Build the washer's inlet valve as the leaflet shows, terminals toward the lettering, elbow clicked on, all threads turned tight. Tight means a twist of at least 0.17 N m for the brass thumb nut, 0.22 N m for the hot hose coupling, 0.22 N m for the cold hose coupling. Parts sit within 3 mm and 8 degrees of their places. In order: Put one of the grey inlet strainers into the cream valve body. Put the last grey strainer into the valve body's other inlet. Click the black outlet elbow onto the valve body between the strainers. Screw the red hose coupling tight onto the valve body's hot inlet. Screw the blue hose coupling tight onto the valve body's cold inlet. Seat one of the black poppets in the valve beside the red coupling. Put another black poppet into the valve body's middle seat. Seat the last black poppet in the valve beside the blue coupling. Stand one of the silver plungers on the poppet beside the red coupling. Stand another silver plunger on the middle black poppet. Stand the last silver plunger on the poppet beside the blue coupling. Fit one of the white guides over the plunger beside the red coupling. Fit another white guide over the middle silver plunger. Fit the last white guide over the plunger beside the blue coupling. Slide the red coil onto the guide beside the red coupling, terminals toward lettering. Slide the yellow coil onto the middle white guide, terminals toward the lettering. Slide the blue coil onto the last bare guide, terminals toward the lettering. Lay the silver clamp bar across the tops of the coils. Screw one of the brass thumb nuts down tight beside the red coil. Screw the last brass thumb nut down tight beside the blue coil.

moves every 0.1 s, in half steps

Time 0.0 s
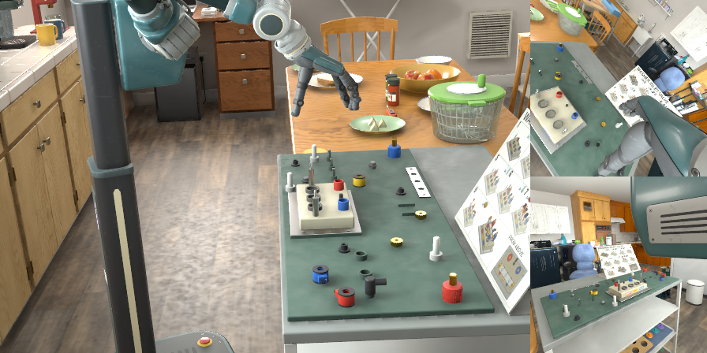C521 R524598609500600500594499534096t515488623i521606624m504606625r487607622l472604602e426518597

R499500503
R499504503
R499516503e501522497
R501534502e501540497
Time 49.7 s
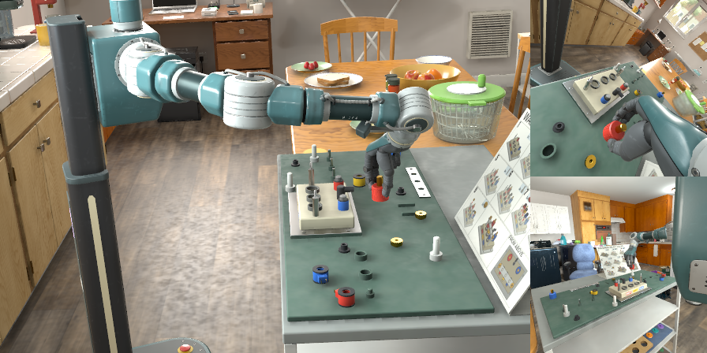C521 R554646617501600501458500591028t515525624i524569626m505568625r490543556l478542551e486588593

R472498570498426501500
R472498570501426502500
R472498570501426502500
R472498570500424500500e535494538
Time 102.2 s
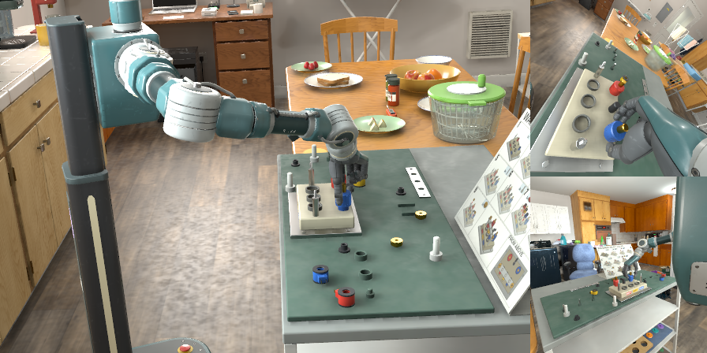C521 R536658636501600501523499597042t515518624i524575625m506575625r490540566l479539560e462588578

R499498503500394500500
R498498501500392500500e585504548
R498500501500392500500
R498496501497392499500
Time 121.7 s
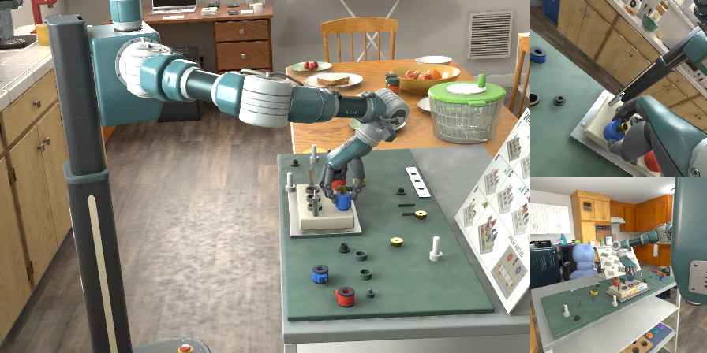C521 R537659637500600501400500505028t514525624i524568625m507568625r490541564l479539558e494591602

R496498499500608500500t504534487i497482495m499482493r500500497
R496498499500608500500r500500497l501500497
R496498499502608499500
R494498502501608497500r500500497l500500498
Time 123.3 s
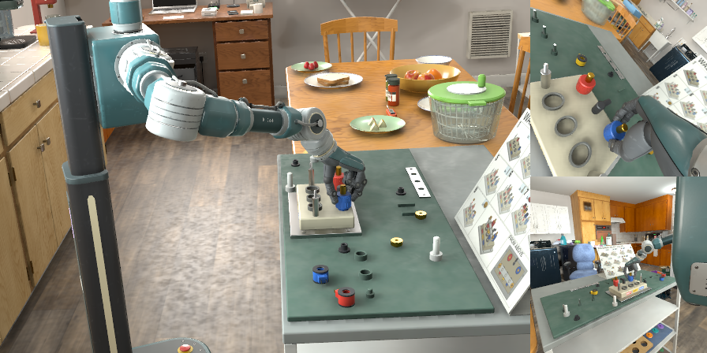C521 R536659636500600501592500540027t514525624i524568625m506568625r489543556l478542551e453586575

R496498506500572500500
R498498505499576498500
R497498503497572499500t508534487
R499498503497564499500
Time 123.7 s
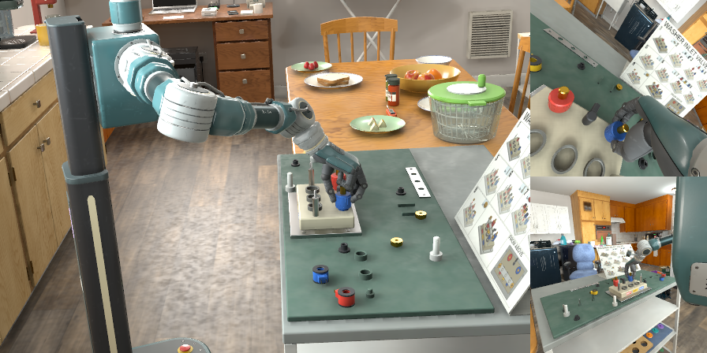C521 R536659637500600502600500490026t508526624i524566625m506569625r489543556l478542551e458588576

R498498501497560499500t513533487m499480492
R498496501498558501500t516534487i497485495e547506519
R498496501498560501500
R498498501500558500500t518534487e552504526
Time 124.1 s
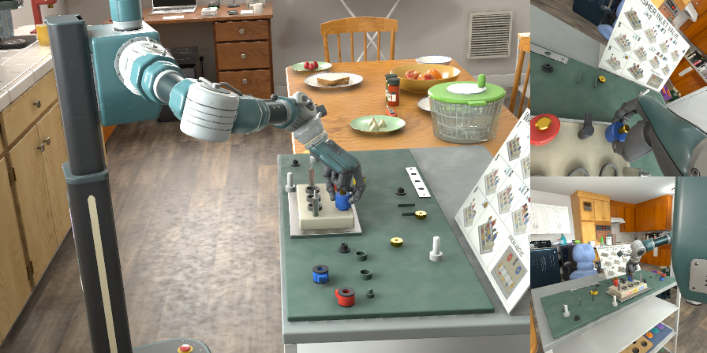C521 R537659637501600501587500451025t506527623i525564625m506569626r489543556l478542551e468590581

R496498499500542500500
Rt521534486m499479491
hold
R495496498498504501500t523534485m498478491
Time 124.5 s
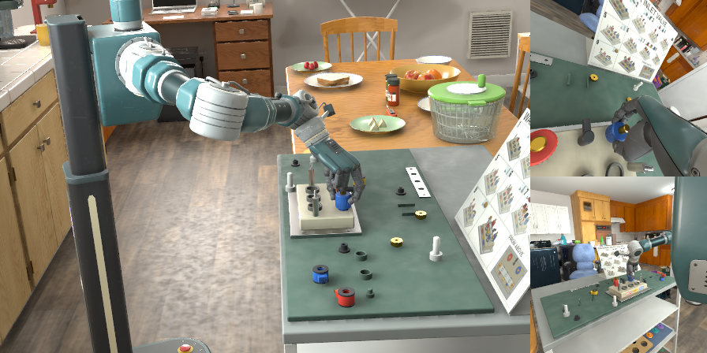C521 R537659637501600501581500441025t506527623i526564624m507570626r489543556l478542551e472590583

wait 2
Rt519530489i496487496m499481493
Rt509513498i498495499m500492498
Rt499500500i500500499m501500500
Rt499499500i500501500m500501500
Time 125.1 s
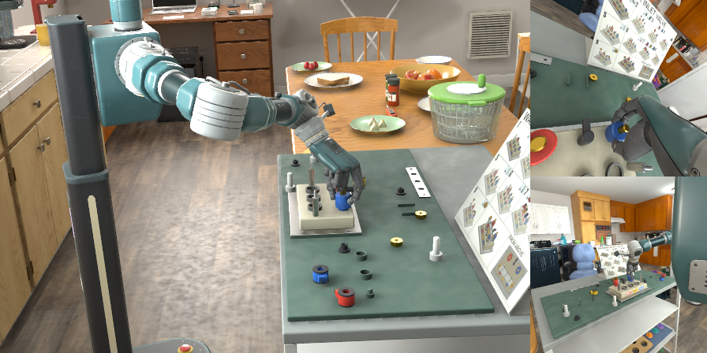C521 R536659637501600501581500441027t507526624i526566625m506571626r489543556l478542551e472590583

Rt500499500i500501500m500502500
Rt500498500i499501500m500502500
R496500501t501496499i499503499m500504499
R497498503t504491500i499509500m500507499r500499502l500499501
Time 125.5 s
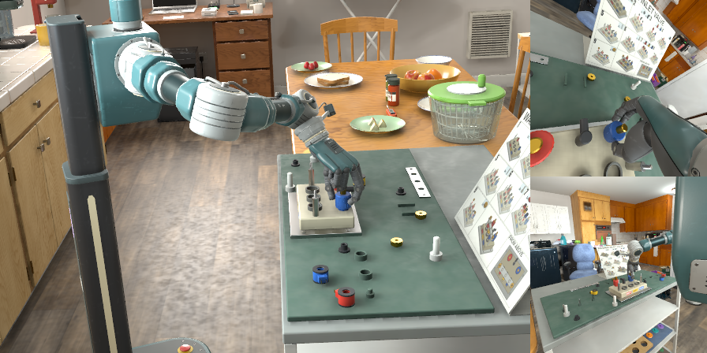C521 R536659636500600500580500440033t507523623i526569625m506573626r489543556l478542551e472590583

R497490503t506493500i499510500m500504499r500498506l501498505
R499478503t506496501i498506501m500501500r500499504l501498504
R498462501t504500501i498501500r500499507l501498506
R498452501
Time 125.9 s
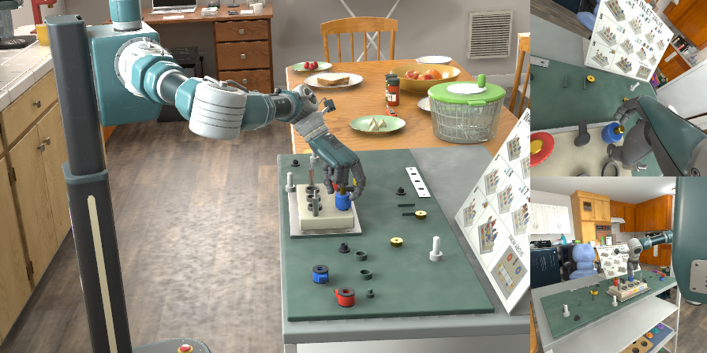C521 R536655637500600500580500440046t513517624i524578625m506577625r490541561l478540555e472589583

R497456503t502501500r500499505l501500504
R497468503i500499500r500500502l501500502
R498484501t501500500l500500501
hold
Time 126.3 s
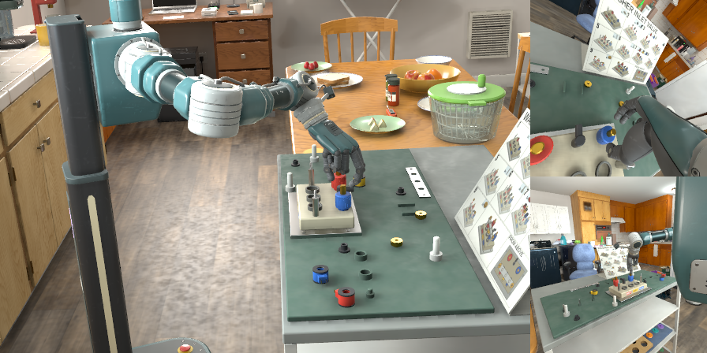C521 R536648637500600501580500440044t515518624i524576625m506577625r490540566l479539559e471588582

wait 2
Rt500499501i500502501m500499500
Rt500493501i499509502m499489495
Rt500483501i496519501m499475479
Rt500476499i493522499m500470460
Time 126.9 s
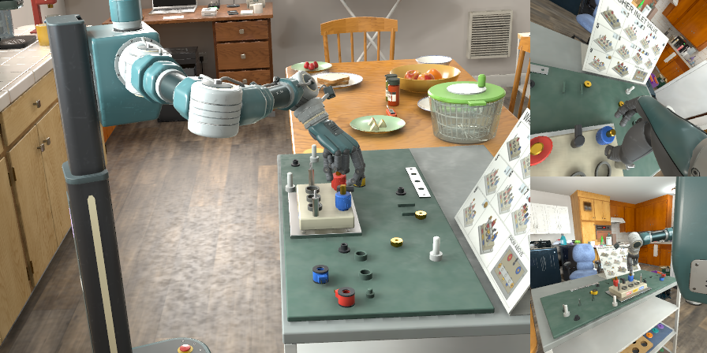C521 R536648637500600500580500440050t515510625i522586627m505563618r490540566l478539559e471588582

Rt500478498i494520497m500481461
Ri495511497m501493473
hold
Rm501499494
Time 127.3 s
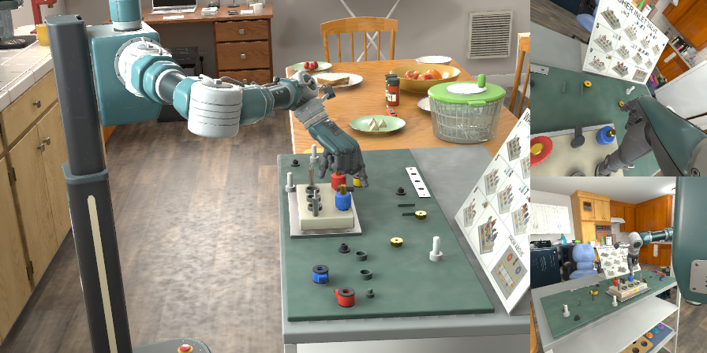C521 R536648637500600500580500440071t515489623i515605624m506544577r490540566l478539559e471588582

hold
R503494508500498500500t500509501i500494502
R510486516500494500500t500515501i500489502
R525482529500486500500t500515501i500488502
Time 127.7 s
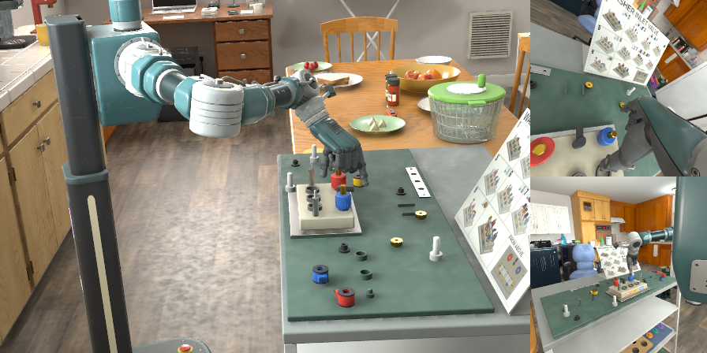C521 R537647638500600501581500441060t515497624i515600626m507543574r490540566l478539559e472588583

R542486546500478500500t500512500i500489500
R557492562500472500500t500512500i500491499
R566496570500468500500t500514500i500491499e553496536
R566500572501466497500t500513500i500489500e550494539
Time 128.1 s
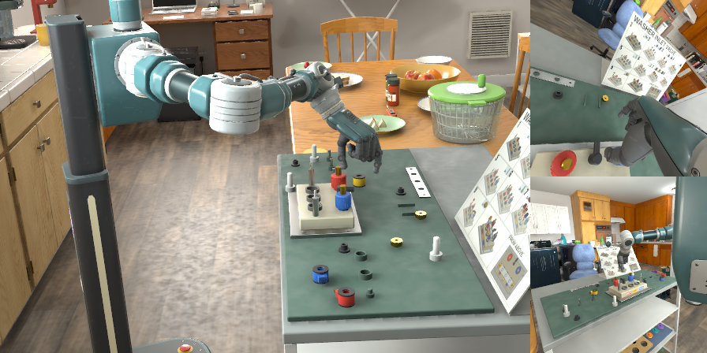C521 R549646649499600500591501458037t515513624i515586625m507543574r490540566l478539559e482589589

R566502572501464497500t500510500i500487500
R564514570500466500500t500508500i500488500
R565528568499468498500t500498500i500498500
R562542565501470497500t501508498i501491498m500500499r500500499l501500499
